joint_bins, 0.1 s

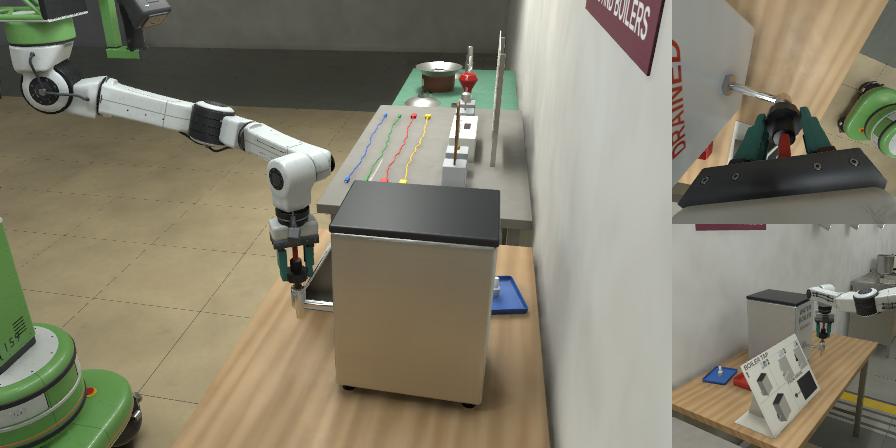R joints -16 74 81 52 -72 -87 -154, 939 -143 220, 0 0 -100, -87 -49 0, 45. Torso joints 548. Base. Camera 1297 -1212 888, -22 87 -44, 97 23 -3

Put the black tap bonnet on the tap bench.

131 129 127 129 127 127 146 95 128 128 128 128
